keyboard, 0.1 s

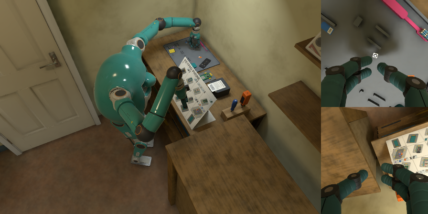R 99 1039 757, 26 97 -1, -12 4 99, 22, tips 0 -20 145, 12 19 146, -12 19 147. L 245 1401 1634, -1 100 1, 85 2 -52, 8, tips 0 13 145, 12 -12 147, -12 -12 147. Base. Camera 2275, -2 82 58, 100 3 0

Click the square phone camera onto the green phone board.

L> f4
